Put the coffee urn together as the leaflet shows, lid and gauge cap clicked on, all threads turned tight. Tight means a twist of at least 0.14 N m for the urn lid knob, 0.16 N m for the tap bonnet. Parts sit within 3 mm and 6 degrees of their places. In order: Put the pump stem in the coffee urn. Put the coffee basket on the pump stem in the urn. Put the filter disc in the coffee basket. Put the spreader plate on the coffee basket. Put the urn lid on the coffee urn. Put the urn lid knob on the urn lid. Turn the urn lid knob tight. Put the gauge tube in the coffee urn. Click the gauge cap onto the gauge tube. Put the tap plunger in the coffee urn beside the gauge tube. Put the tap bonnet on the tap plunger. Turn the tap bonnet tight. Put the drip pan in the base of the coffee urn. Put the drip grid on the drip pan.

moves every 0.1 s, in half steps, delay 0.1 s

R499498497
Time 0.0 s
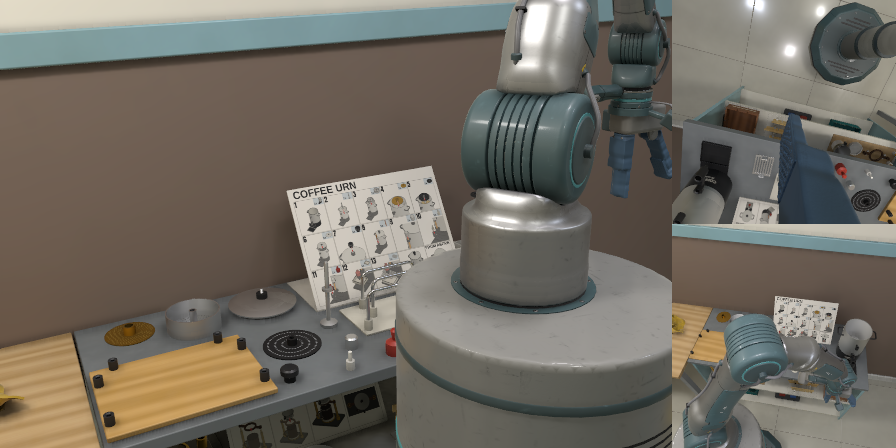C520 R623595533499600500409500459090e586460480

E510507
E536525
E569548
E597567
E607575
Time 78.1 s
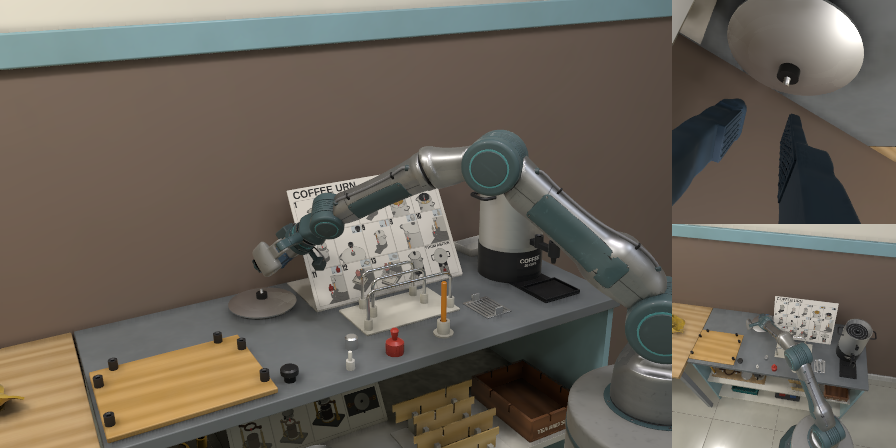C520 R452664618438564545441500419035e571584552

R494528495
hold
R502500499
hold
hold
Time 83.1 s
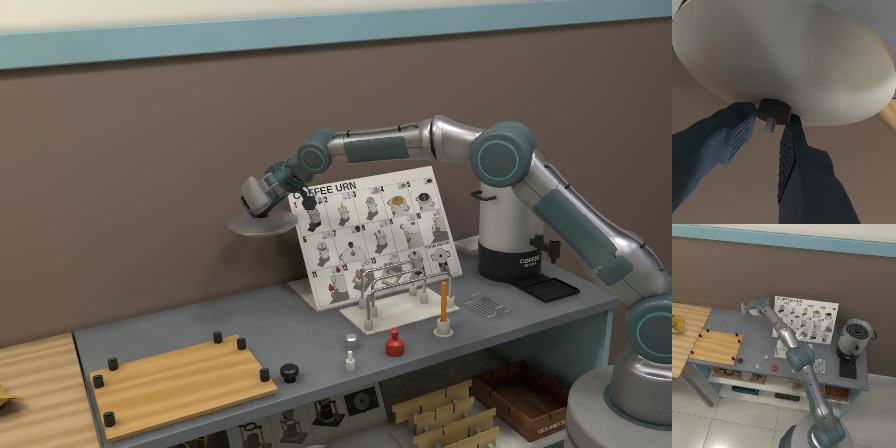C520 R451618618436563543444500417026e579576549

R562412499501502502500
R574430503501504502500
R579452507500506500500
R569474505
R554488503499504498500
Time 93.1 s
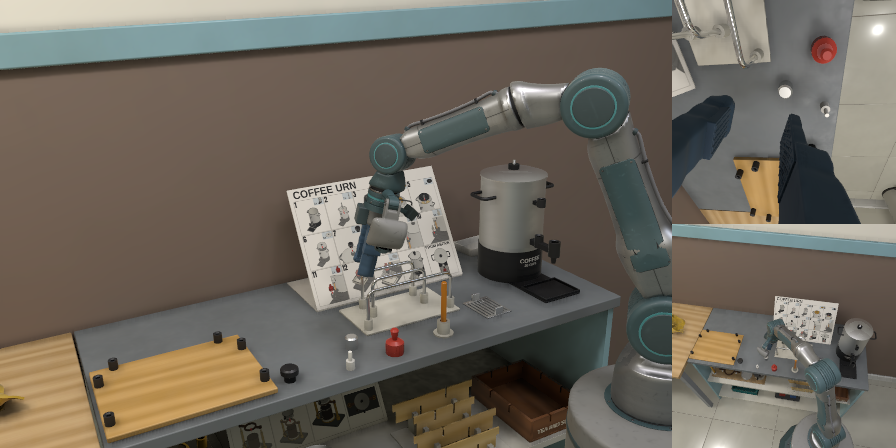C520 R508647565478598497516501401045e604556533

R438544433502470488500
R439544433503470488500
R437544434504470489500
R437544434504470489500
R439544435505470489500
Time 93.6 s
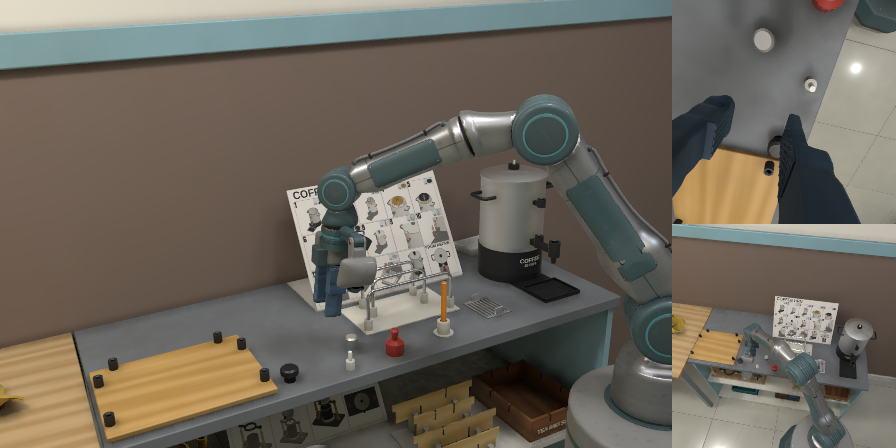C520 R490659547492600496544500410045e582568530

R447538441506474492500
R457532451506478494500
R468522465503484495500
R477514476501490498500
R490506487500494500500
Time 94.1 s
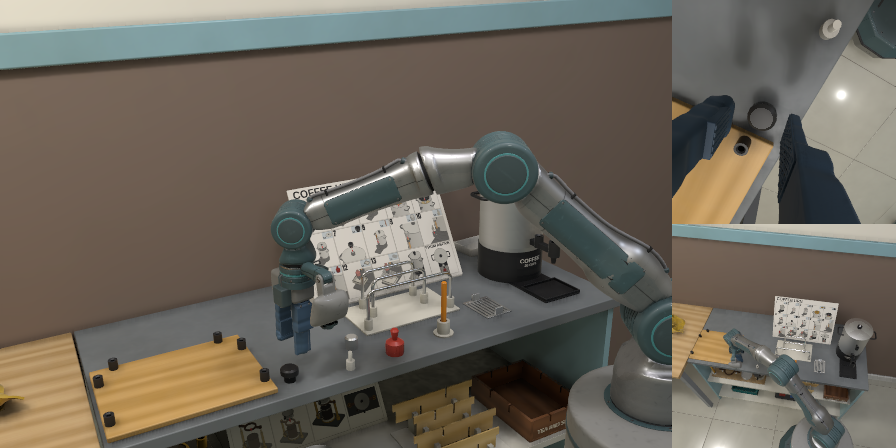C520 R478668535500600500561500421045e570578526

hold
hold
hold
hold
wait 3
R502510501500500500508
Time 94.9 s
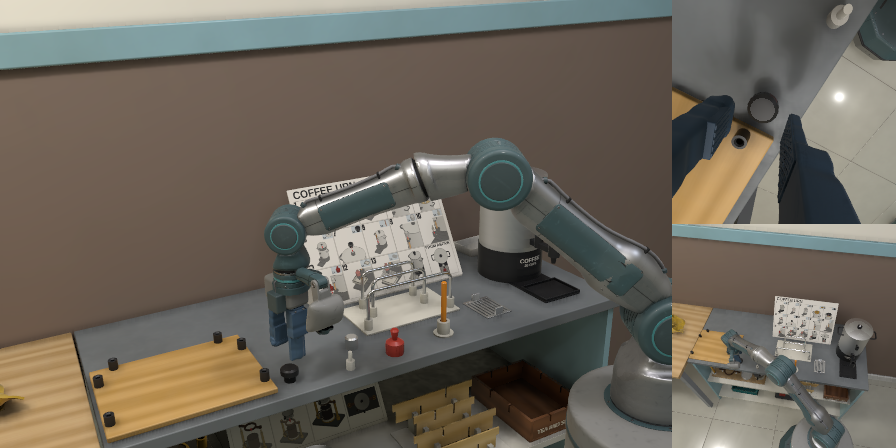C520 R477670533500600500563500422045e568580525

R500524503
R498536503
R498540503
R499542502
R503538500
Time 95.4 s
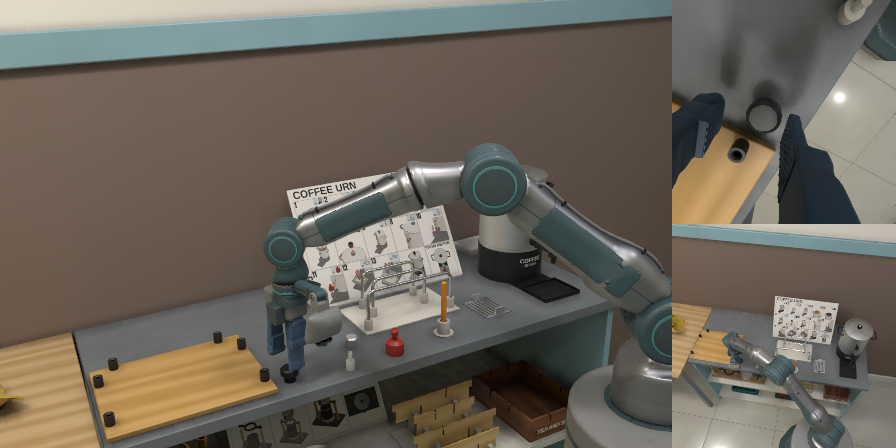C520 R476679534500600500563500422053e565584526

R503528500
R504520498
hold
R501500498
hold
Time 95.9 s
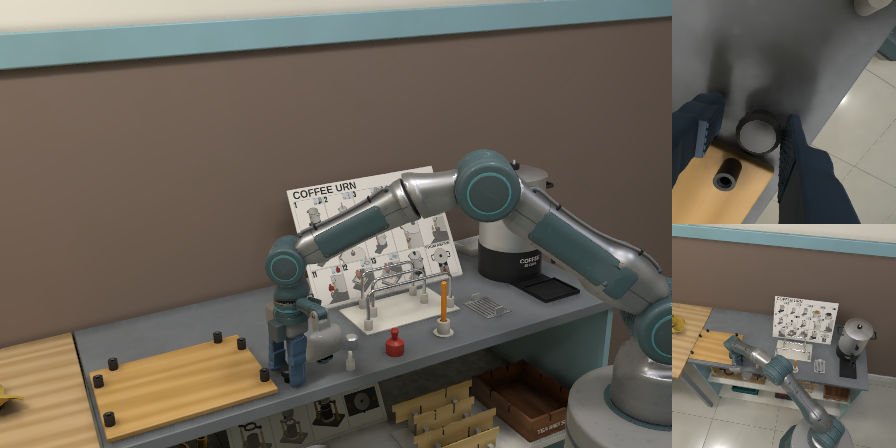C520 R476685534500600500563500422053e564585526

hold
R502498501502500501460
R502496501502500501460
R500496500500500500460
R501496498500500500460
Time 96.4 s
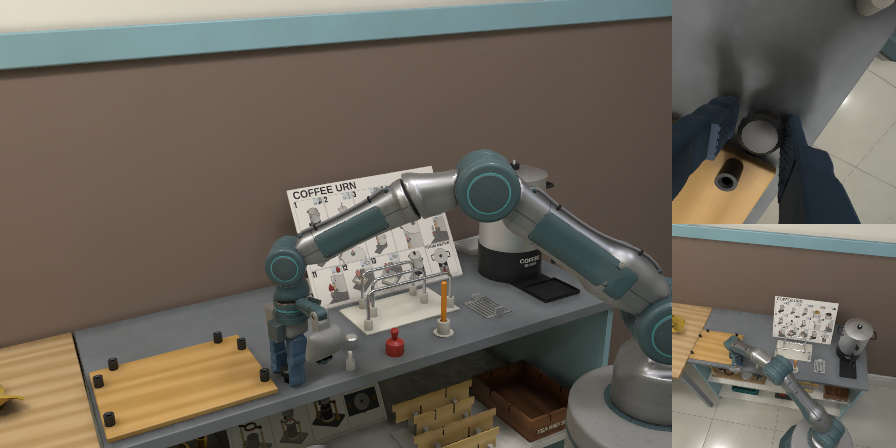C520 R475685534500600500563500422033e564585526

R503498500500500500490
R503496500500500500490
R503496500500500500490
hold
hold
hold
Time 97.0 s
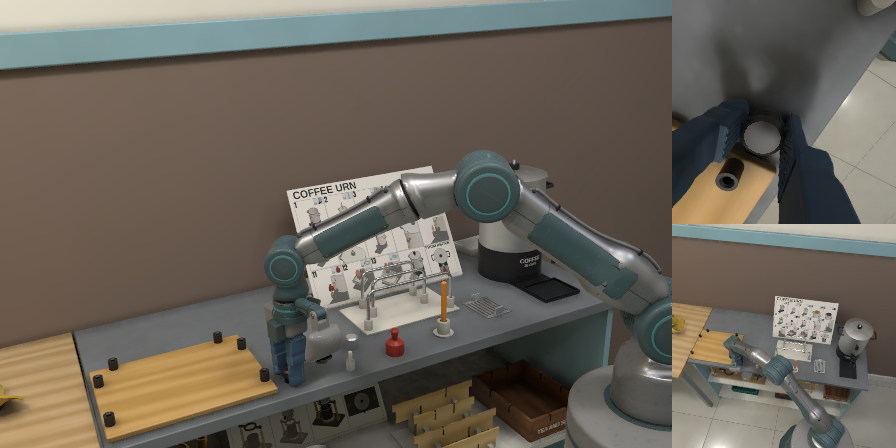C520 R475685534500600500563500422033e564585526

R503480500
R506460502
R520442516500496500500
R541436532500494500500
R559438551500492500500
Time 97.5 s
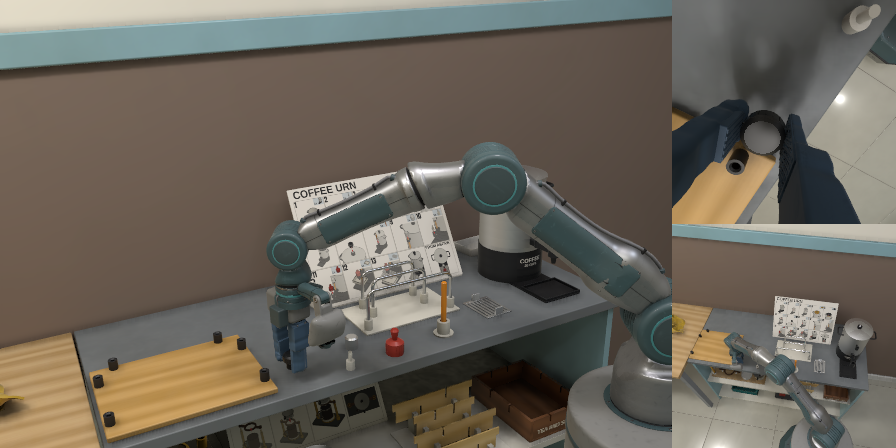C520 R479675538500600500565500424033e569579527

R571444562500490500500
R576450566501488498500
R577450564501488499500
R577450565500488497500
R575450566500488497500
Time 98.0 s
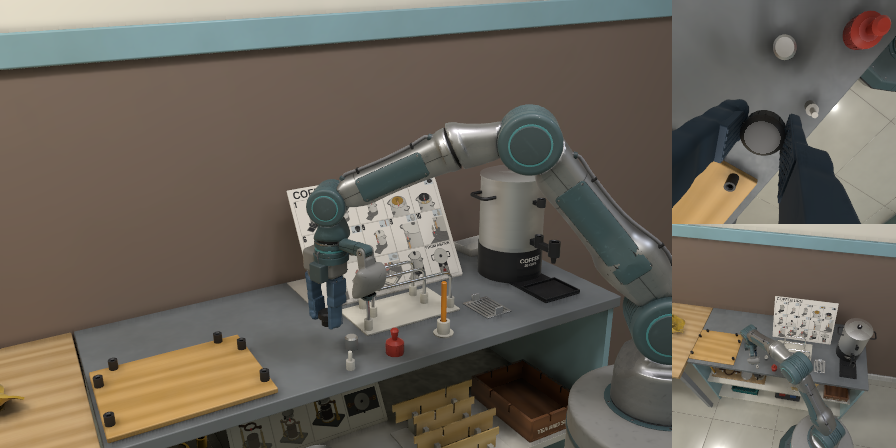C520 R499661555499600500572500431033e586565533

R575450567501490499500
R576450566501490499500
R577450566501488499500
R575450567502488499500
R577450567500490497500
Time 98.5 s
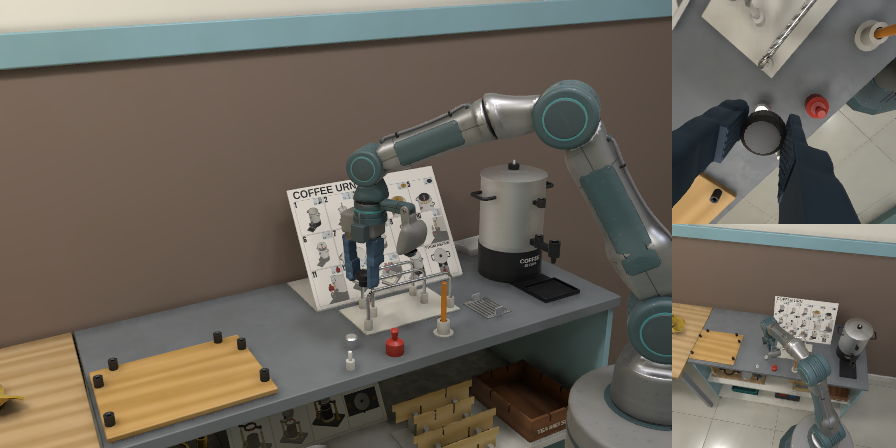C520 R519648574499600500580501439033e603557537

R577452567500490497500
R576452566502488499500
R576452566502488499500
R577454568501490497500
R578456569501492497500
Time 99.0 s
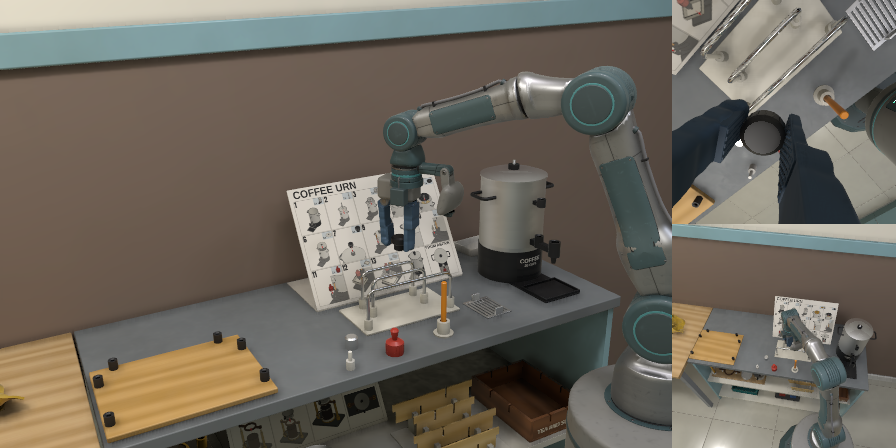C520 R539636592500600500585500448033e615553538

R577456568502492499500
R578456568502492499500
R578458568502492499500
R580460570501492497500
R581460570501492497500
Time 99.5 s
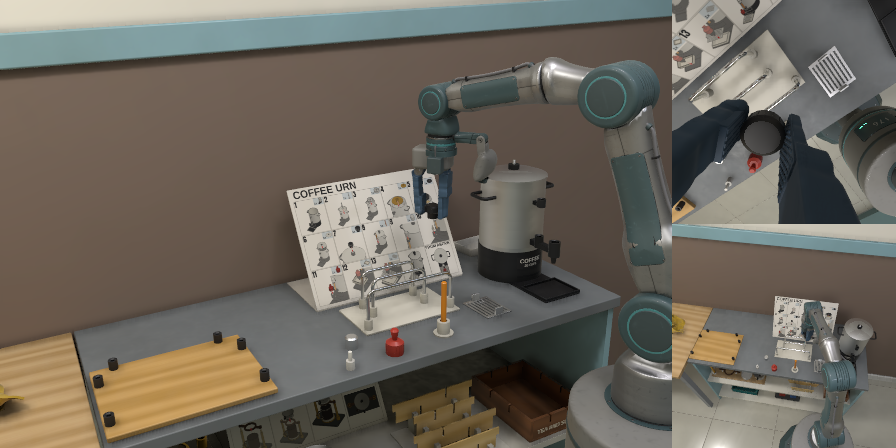C520 R557626609499600500589501454033e622551540

R579462570501492497500
R578462568502492499500
R579462569502494499500
R580462569501494497500
R579464570501494497500
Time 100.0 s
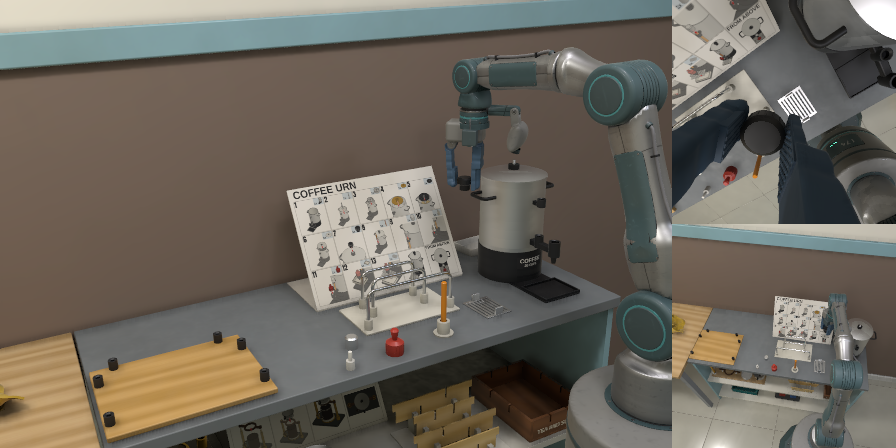C520 R578616628500600500592500461033e627551545

R577464569501494497500
R578464569499492498500
R579464568500492500500
R579464567502494499500
R574464563501494497500
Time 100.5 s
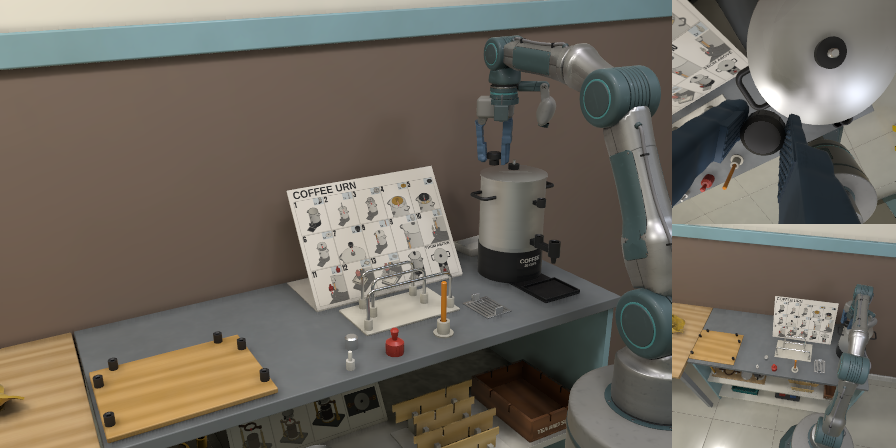C520 R599607647500600499594500467033e629555557

R567470559501494497500
R551488546
R537502530502498499500
R519514513
R505520503
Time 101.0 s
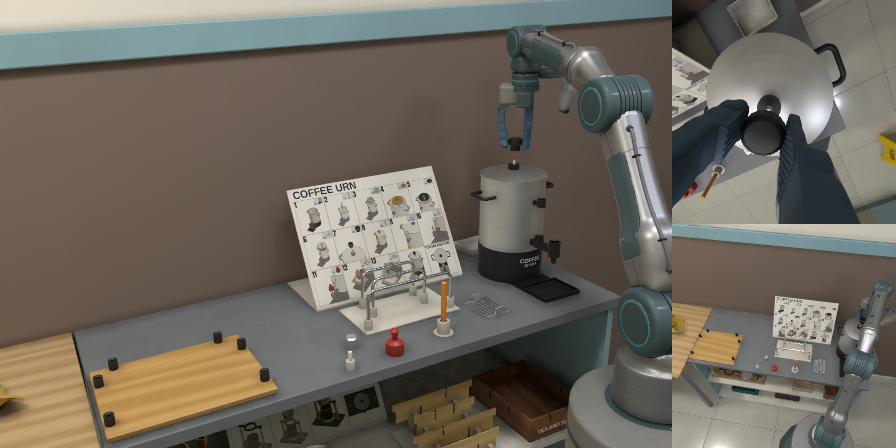C520 R614603660500600500596500471033e632561569

R499514498
hold
R499496496500498500500
hold
R499498498
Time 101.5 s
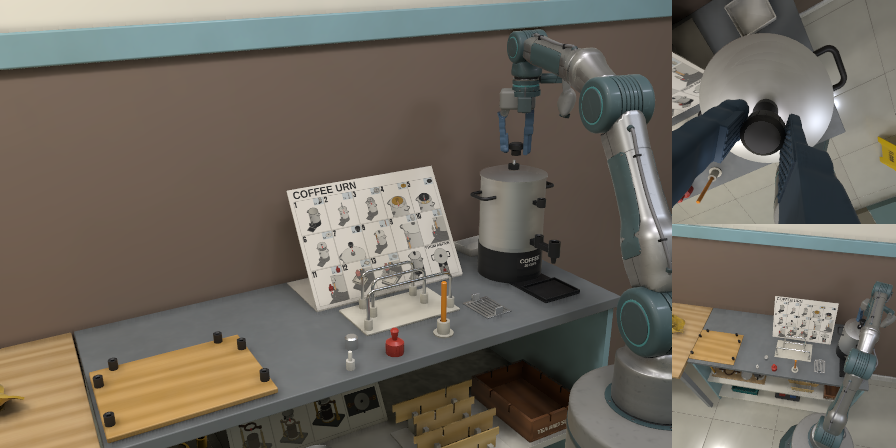C520 R614606660500600500596500472033e633561569

hold
hold
R499498496
R497498497
hold
hold
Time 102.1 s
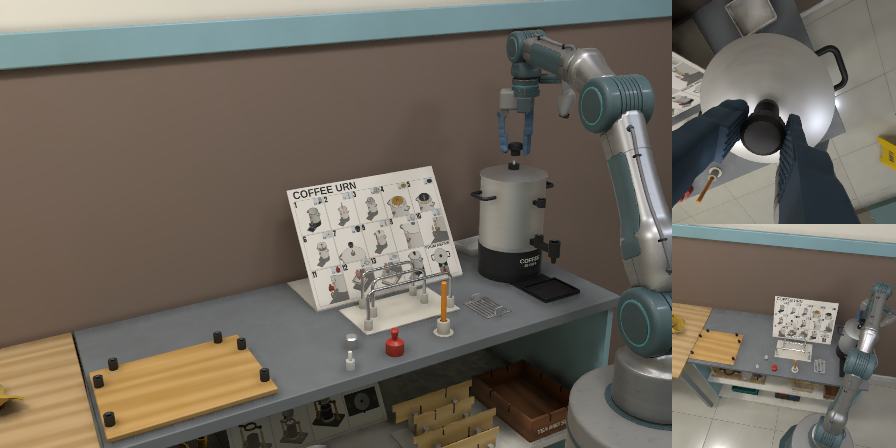C520 R614606660501600500596500472033e633561569

hold
R499504496501500502500
R497512497499500502500
R497514497499500502500
R497516497
R499512496
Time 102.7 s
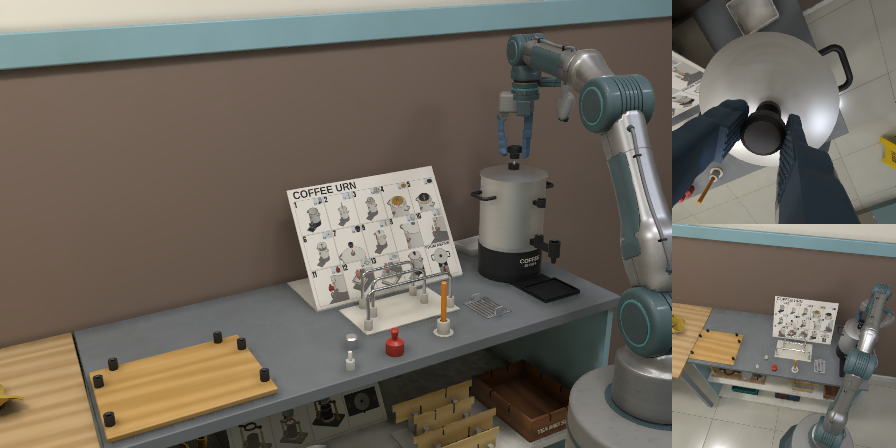C520 R613609660499600500596501472033e633561569

R499510498
R499506498
R499502496500506500500
R498500492500532500500
R496500489500564500500
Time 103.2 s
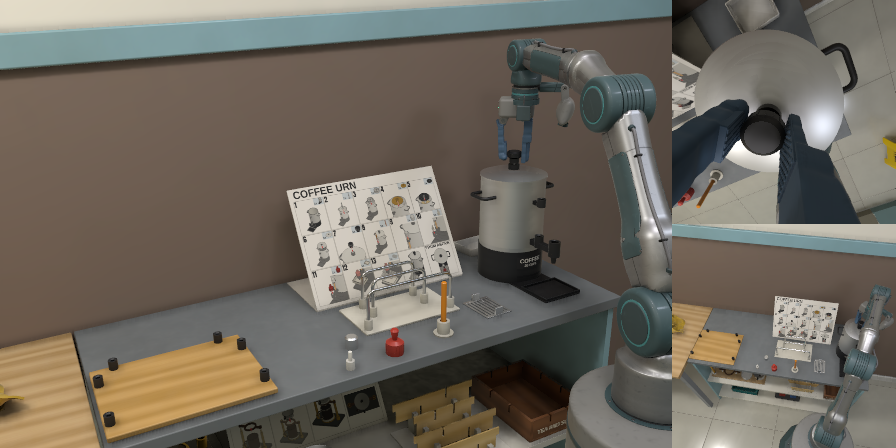C520 R613611660499600500594501467033e633560568

R493500488500586500500
R490500487500598500500
R488500489500604500500
R486500492500604500500
R485500495500604500500
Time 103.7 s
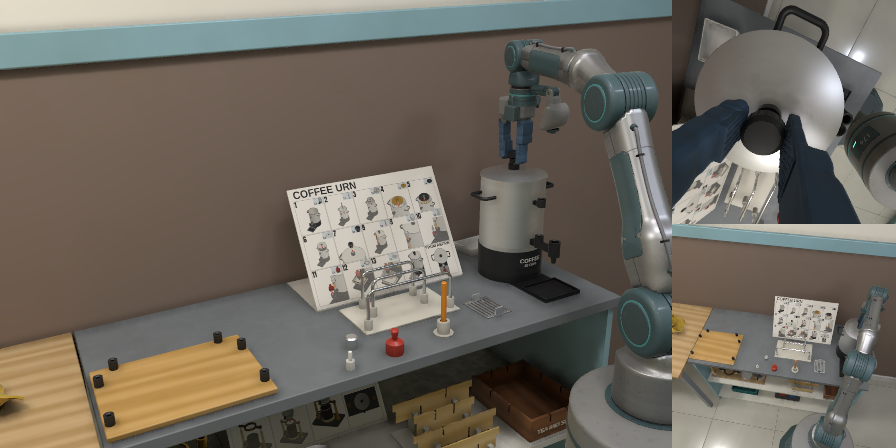C520 R611611657499600500546501411033e633559566

R485500496500604500500
R486500499500604500500
R486500502500604500500
R487500504500604500500
R490500506500604500500
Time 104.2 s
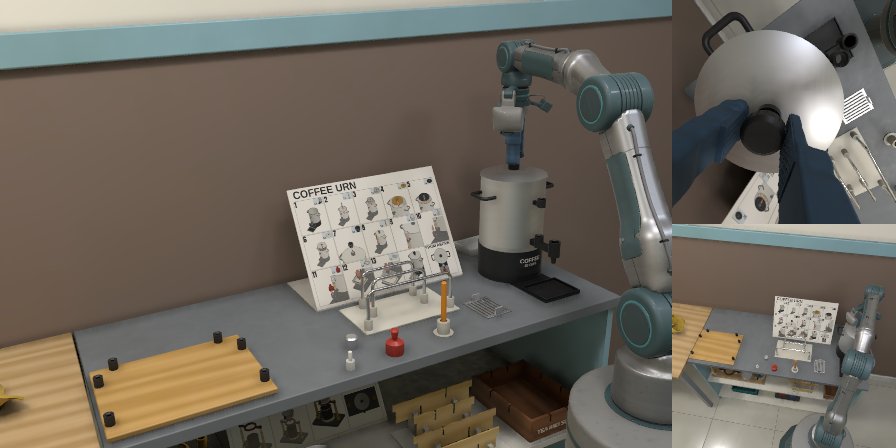C520 R607611658500600500443500418033e630560567

R492500509500604500500
R494500511502604501500
R496500512502604501500
R499500512500604500500
R503500512502604500500
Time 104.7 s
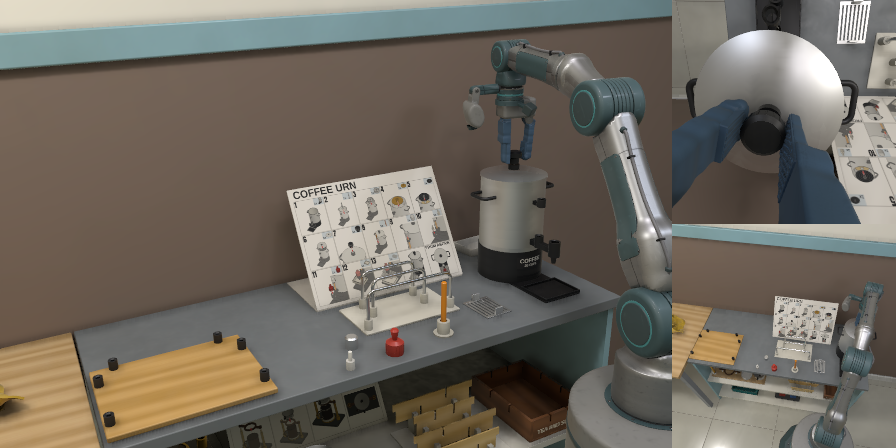C520 R605611661500600499400500492033e629562571

R505500511502604500500
R508500510500604500500
R511500507502604499500
R512502505502604499500
R513502503501604498500
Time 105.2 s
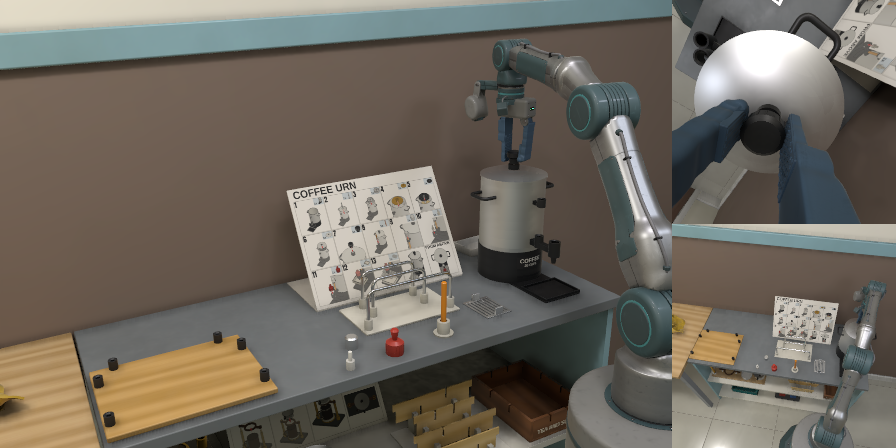C520 R607611665499600499446501584033e630565575

R513502500501604498500
R516502496501604498500
R515502493500604498500
R513502492500600498500
R511502490499586498500
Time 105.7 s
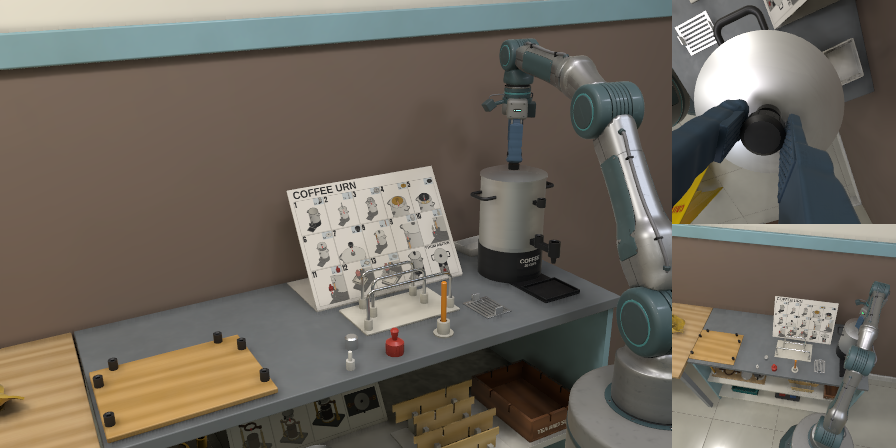C520 R610611665498600499531501595033e631564575

R509502491499566498500
R504502492499538498500
hold
hold
hold
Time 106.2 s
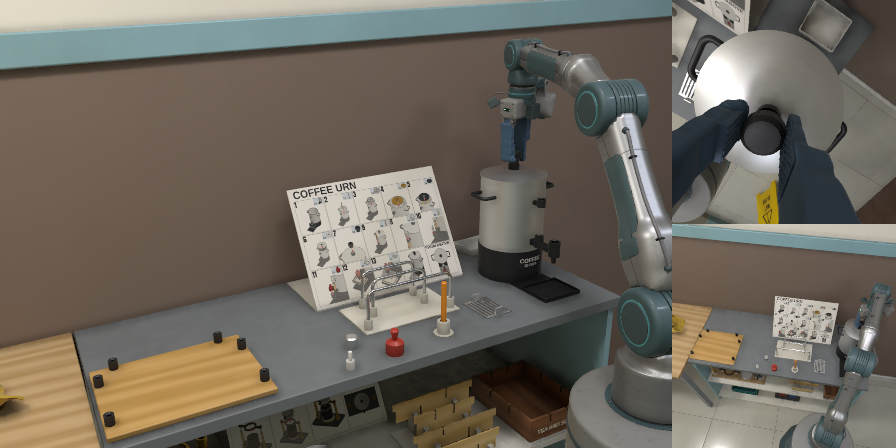C520 R612611664498600500573502568033e632563573

R503498497500500497510
R506496500501494496500
R502496504501464496500
R494496506501432499500
R486498505500408500500
R482498502499396498500
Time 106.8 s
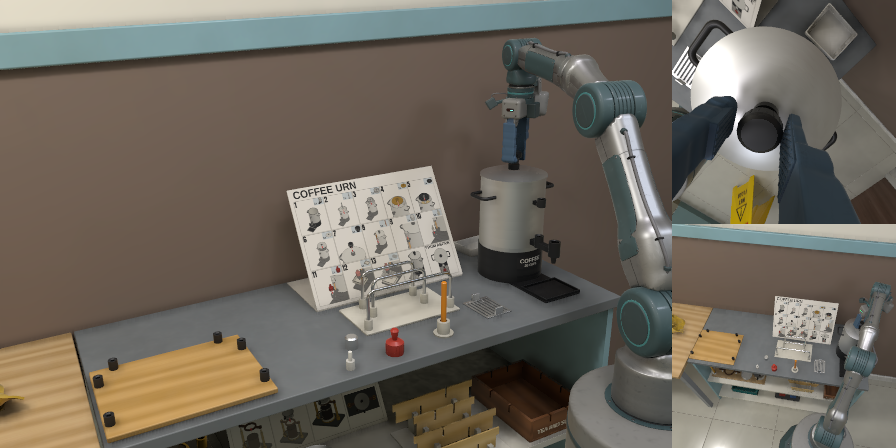C520 R612611665500600500553500585043e631564574

R480496499499392498500
R481496497500390500500
R482498493500390500500
R484498488500390500500
R485498484500390500500
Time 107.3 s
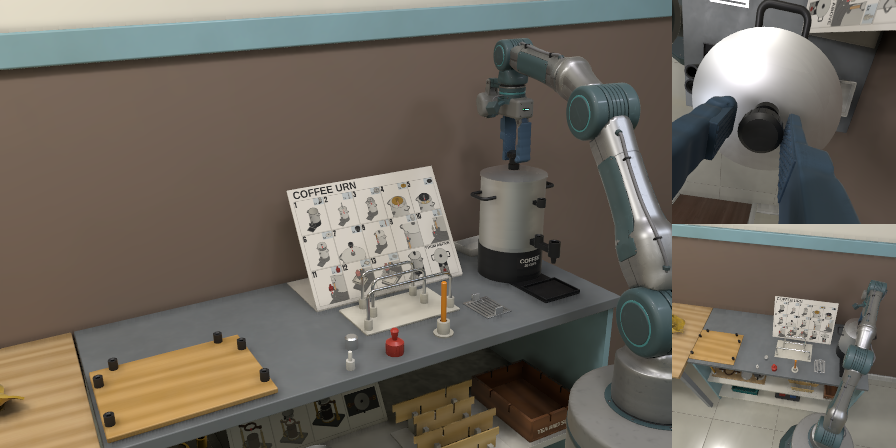C520 R606611665500600500447500585043e629565575

R488498483500390500500
R492496481497392500500
R496496480497392499500
R500498479498390501500
R504498478500390500500
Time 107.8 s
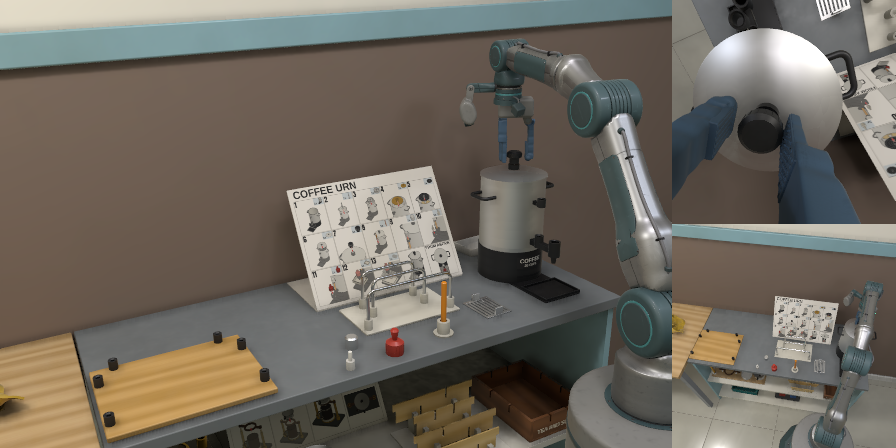C520 R604611662500600500400500508043e629563571

R508496481500390500500
R510498482498390499500
R514498485498392499500
R515498487499392499500
R517496490499390498500
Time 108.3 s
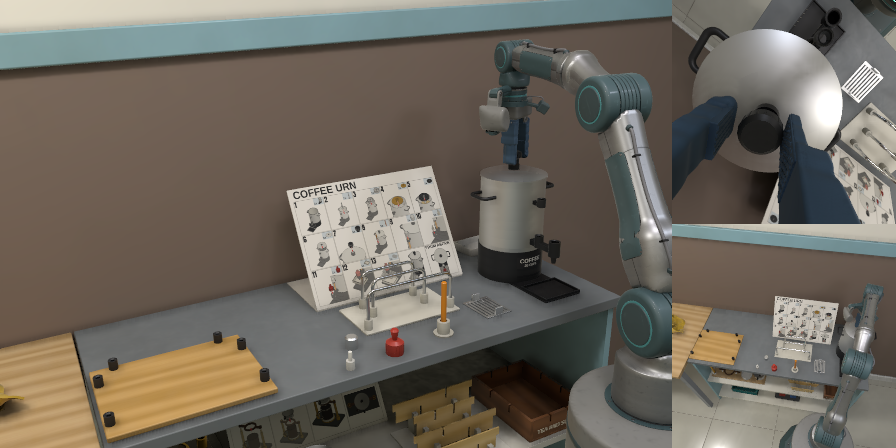C520 R607611657500600500451500413043e631559566

R517498495499390498500
R518498498500390500500
R518498502498394500500
R516496503498410498500
R509498504501430498500
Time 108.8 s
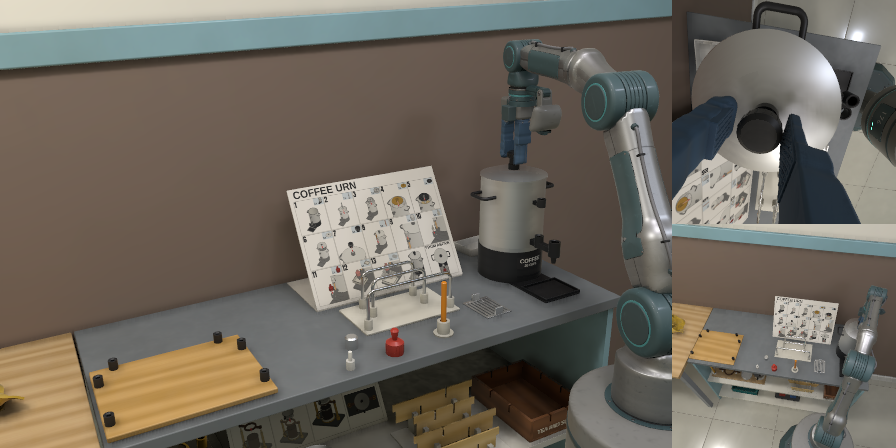C520 R611611657500600500541500409043e633558565

R504498500500460500500
hold
hold
hold
hold
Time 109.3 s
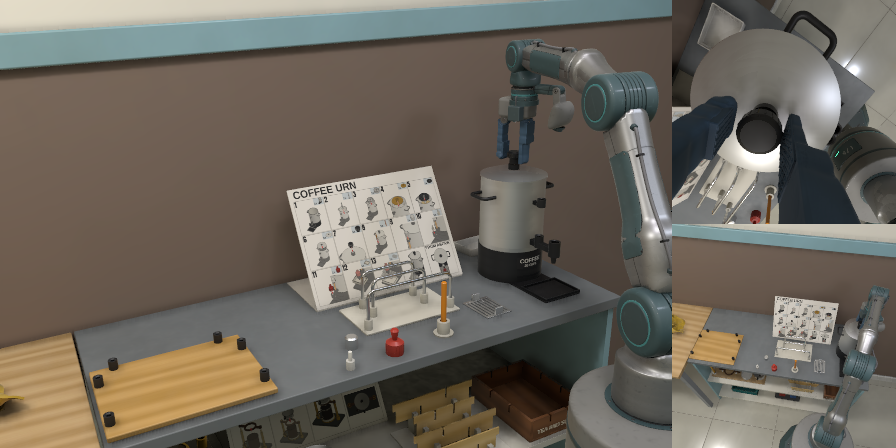C520 R612611658500600500568500427043e633559566

hold
R499498499500500500460
R496498499500504500460
R493498496501532499460
R490498493503562500500
R489498492502584501500
R485498494499596502500
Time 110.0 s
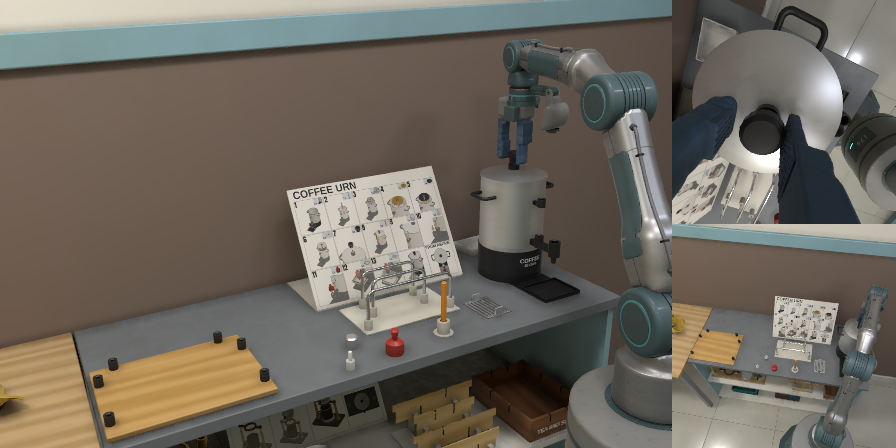C520 R611611657500600500549500413043e632559565

R484498497500600500500
R486498498502600500462
R486498501502600502500
R486498503502600501500
R487498506503600501500
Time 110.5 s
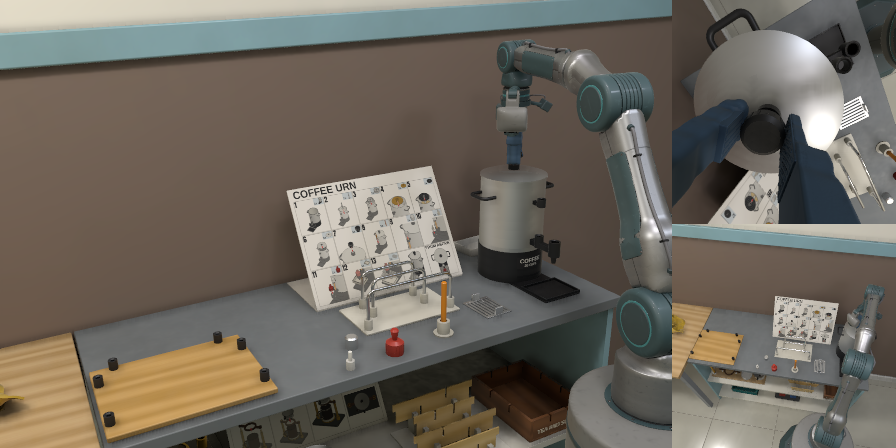C520 R607611657500600500451500413033e630560567

R489498508503600500500
R492498509503600500500
R495498511503602499500
R497498512504602502500
R500498512504600501500
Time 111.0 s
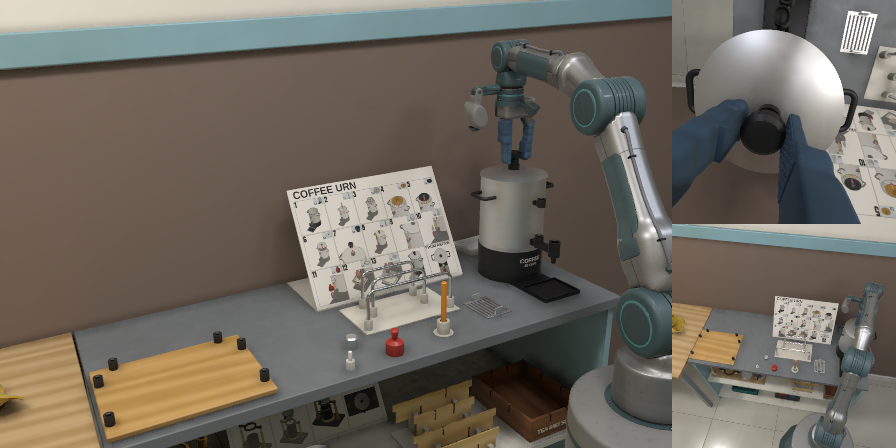C520 R605611660500600499402500480033e629562570

R504498512502600500500
R506498511502602500500
R508498510502602499500
R512498507502600499500
R513498504503600500500
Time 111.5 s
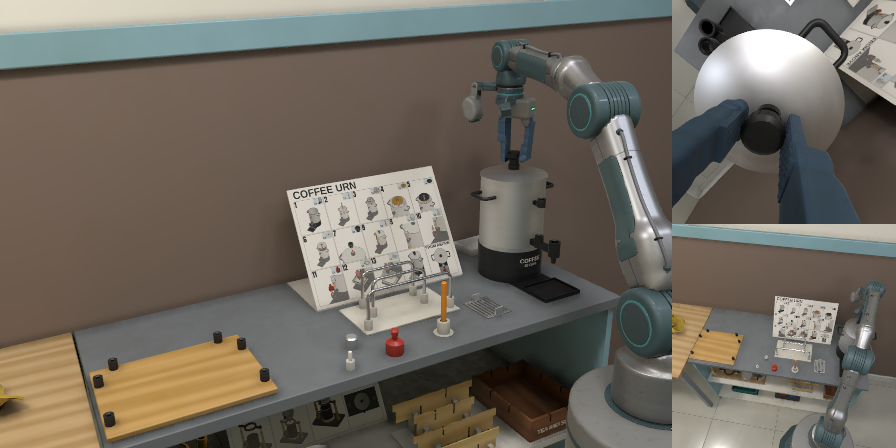C520 R606611664500600499427500569033e629564574

R513498502503600500500
R515498500503600499500
R515498497502600499500
R516498493502600498500
R515498492502598498500
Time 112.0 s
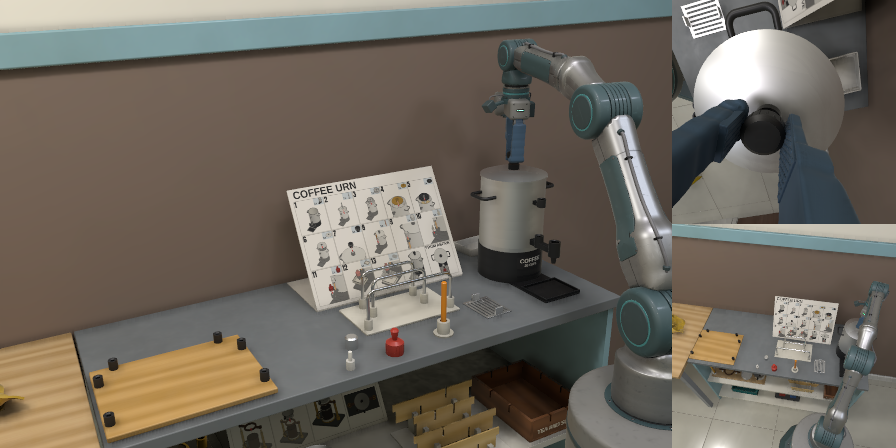C520 R609611665499600499513501599033e631565575

R511498490501584497500
R508498491501564497500
R505498493502536496500
hold
R501498496
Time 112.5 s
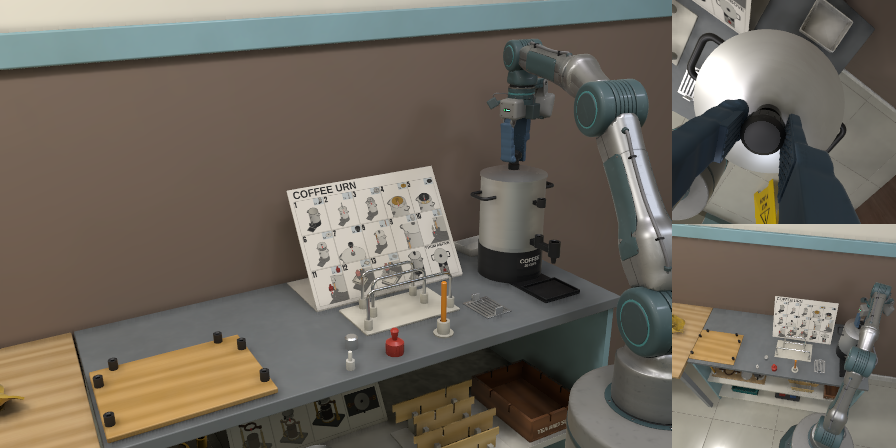C520 R612611664499600499573501568033e632563573

hold
R501498496501500499510
R504498498
R504496501501492496500
R496496504501464496500
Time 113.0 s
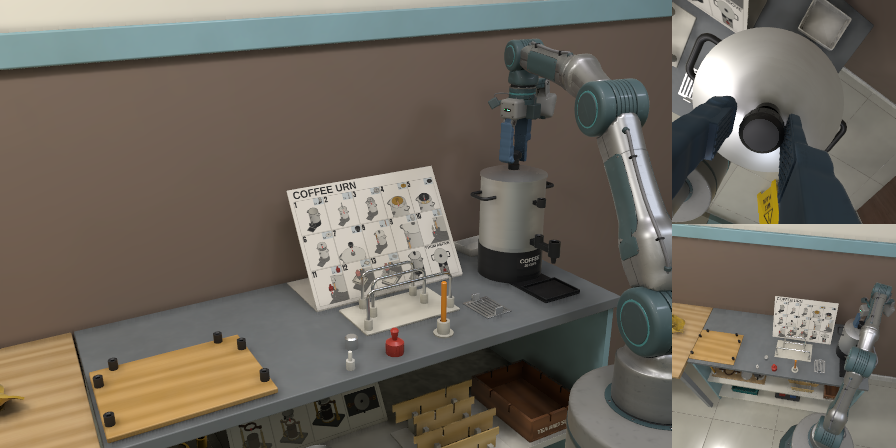C520 R613611664499600500573501568043e632563573

R489498506501432499500
R486498505500408500500
R483498504500394500500
R480498499500390500500
R481498495500388500500
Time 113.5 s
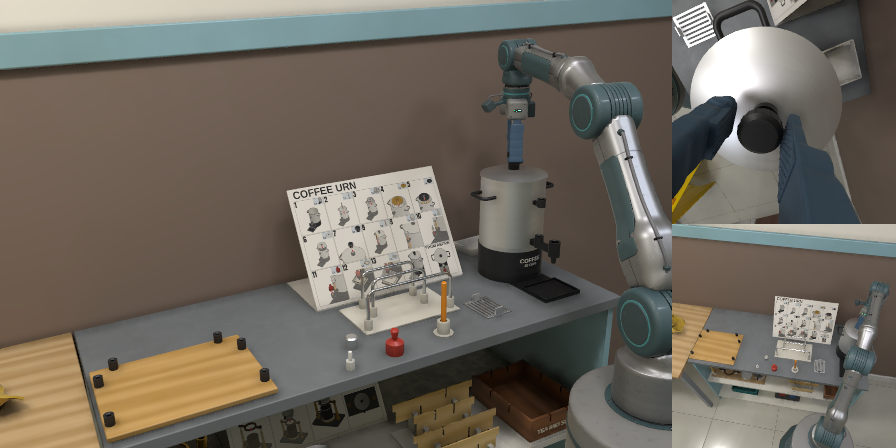C520 R609611666500600500495500600043e630565575

R482498491498388500500
R485498488498390499500
R485498486500390500500
R488496483500390500500
R492496478500390500500
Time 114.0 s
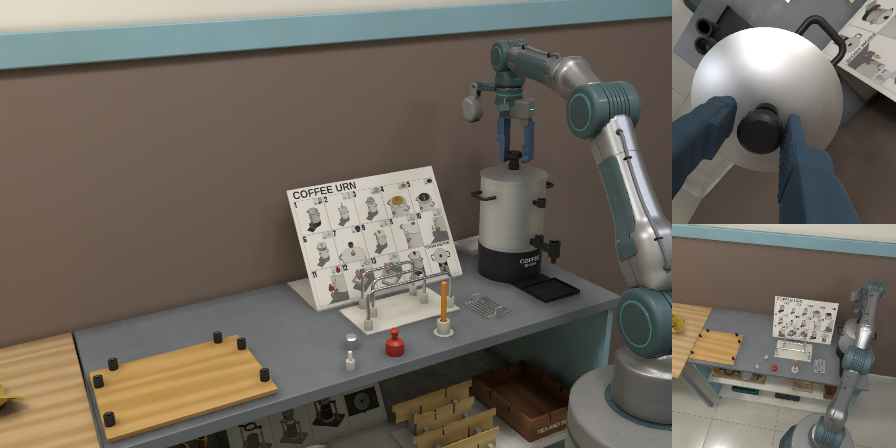C520 R605611663500600500411500545043e629564573

R496498479500388500500
R500498479498388499500
R505496480498390498500
R507498481498390500500
R512496481498390499500
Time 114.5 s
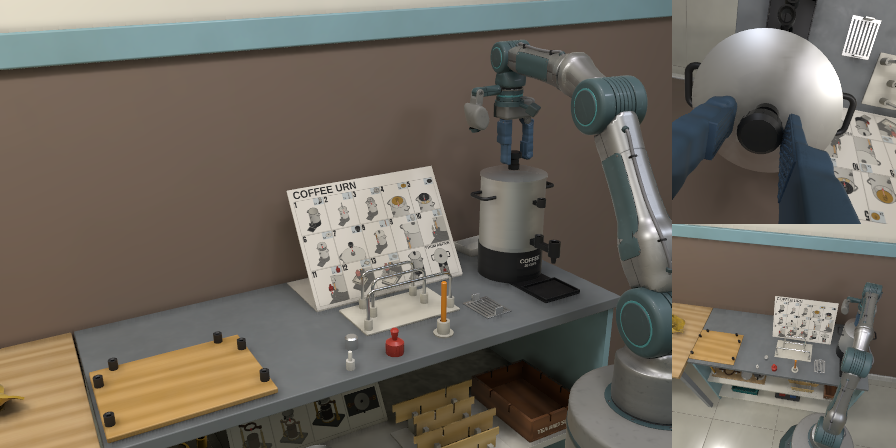C520 R605611659500600500411500454043e629561569

R515498484498390499500
R517498489500390500500
R519496492500390500500
R519496495497388499500
R518498499498388498500
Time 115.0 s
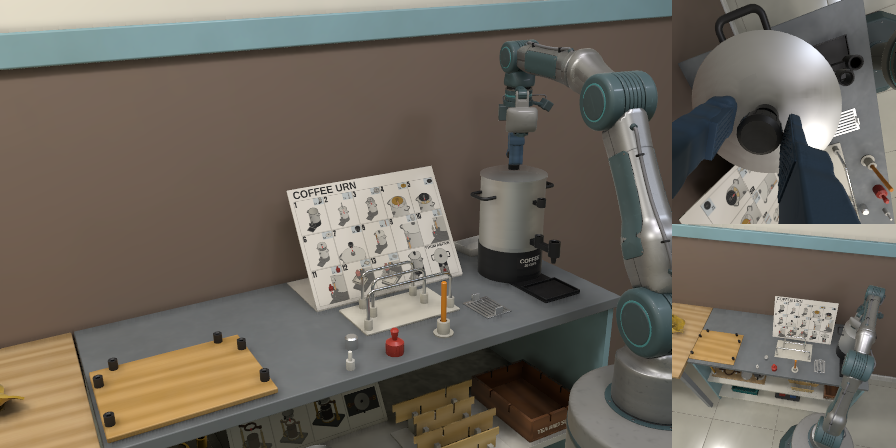C520 R609611656500600500506500400043e632558565

R516500503500392498500
R514498504500408500500
R512496504500430500500
R506498502500462500500
R501498499501488499500
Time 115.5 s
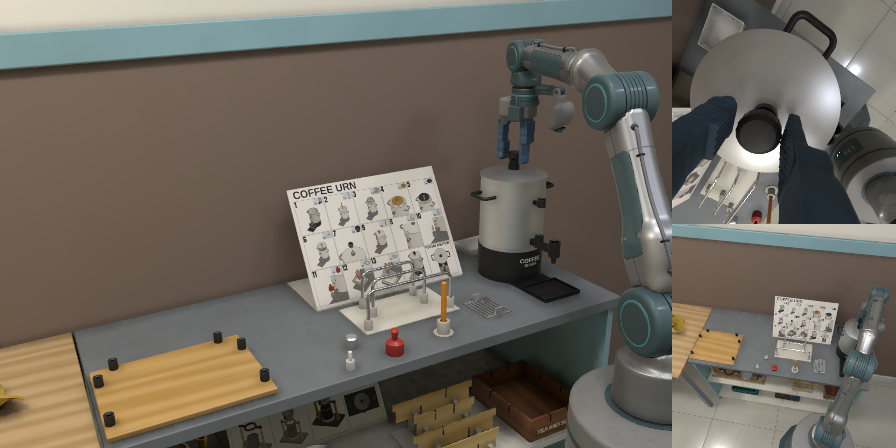C520 R613611658500600500571500429043e633559566

hold
R499498496500500500500
R500498497
hold
R500498497500500500460
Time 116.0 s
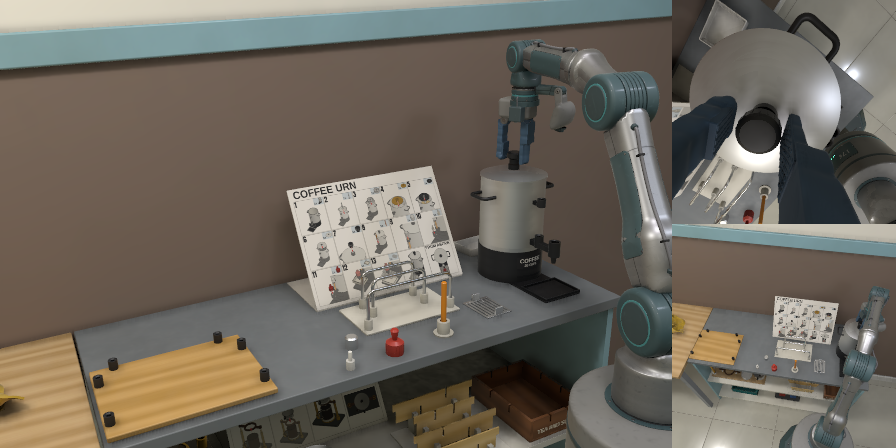C520 R613611658500600500572500431043e633559566

R497498497500500500460
R494498500500506500460
R492498497500532500500
R493498490500562500466
R489498491500586500500
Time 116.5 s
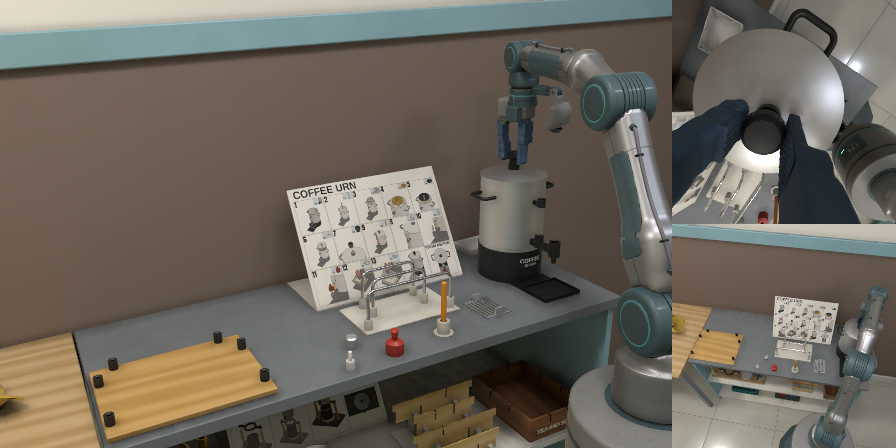C520 R611611658500600500560500420033e633559566

R486498491500598500500
R485498494502602501500
R486498497502602500500
R486498500502602500500
R486498503502602500500
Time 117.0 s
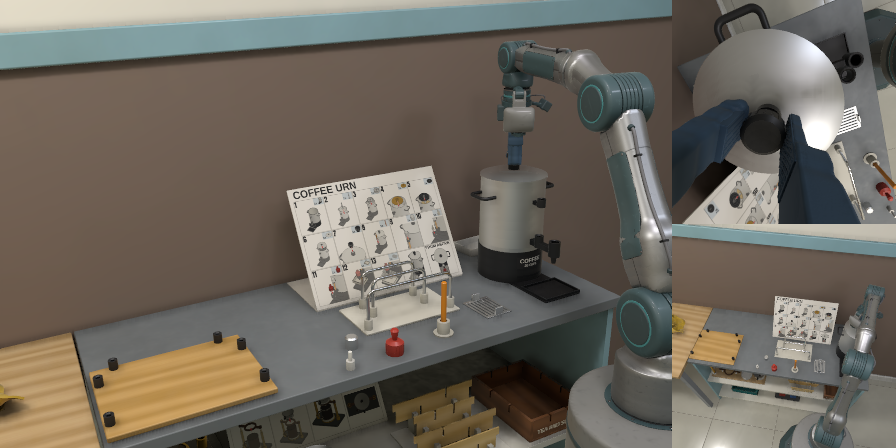C520 R608612657500600499472499404033e631559566

R489498505503602501500
R490498507503602501500
R493498510503602500500
R495498511503602500500
R498498510503602499500
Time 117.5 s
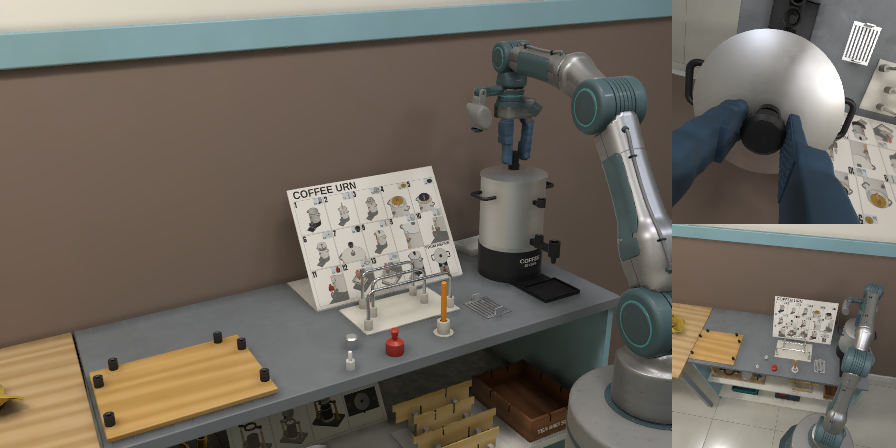C520 R605612660500600499405499468033e630561569

R502498511502602498500
R504498510502602498500
R506498509504602499500
R509498507504602499500
R511498507502602499500
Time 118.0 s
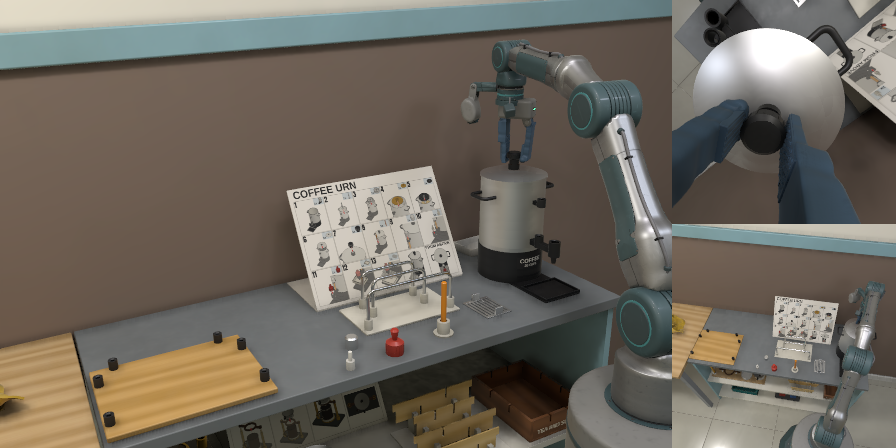C520 R606612664499600500419500559033e629563573

R513498505501602499500
R513498502501602498500
R514498498503602499500
R516498496502602499500
R514498493502602498500
